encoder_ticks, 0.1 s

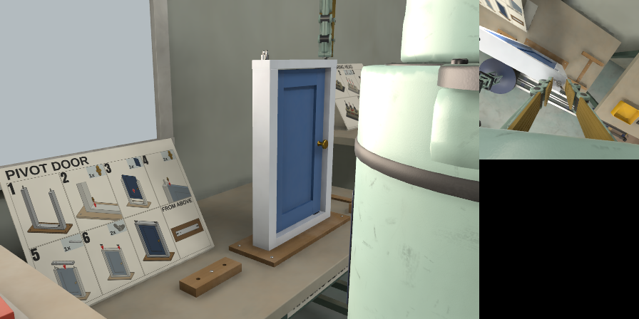R joints 50 38 93 0 48 -72, 561 -626 492, 0 0 -100, 38 -93 0, 36. Torso joints 222. Base. Camera -28 397 455, 64 -73 -23, -75 -66 -1
2614,2486,3110,2049,2595,1229,36,222,0,0,2048

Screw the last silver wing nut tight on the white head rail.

2614,2487,3108,2049,2596,1229,1,222,0,0,2048
